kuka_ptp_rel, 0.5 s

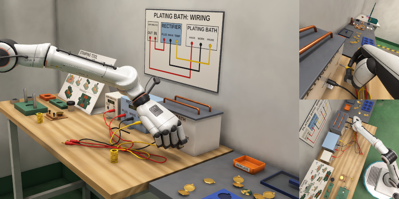R joints 32 39 69 -45 47 72, 732 -475 836, 36 1 -93, 1 -100 -1, 0, tips 25 53 154, 26 79 156, 9 65 88, -15 62 79, -32 59 72. Torso joints 318. Base. Camera -62 -1312 1323, 61 75 -26, 78 -62 2

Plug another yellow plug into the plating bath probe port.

PTP_REL {A1 -0.61, A2 2.30, A3 -3.78, A4 0.01, A5 1.98, A6 -1.25}
GRIP(0.4)
